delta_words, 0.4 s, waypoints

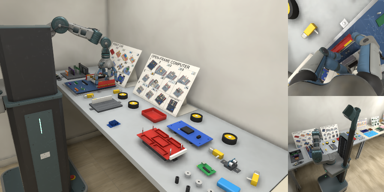R -242 491 1439, 1 100 -1, -60 1 80, 0, tips 0 8 145, 73 0 160, 0 -22 99, -73 0 161. Base. Camera 558, 2 39 92, 100 -5 0

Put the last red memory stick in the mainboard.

R left 1 down 9 tipleft 1t500502499i481500501m500498500r519500501 B500500499
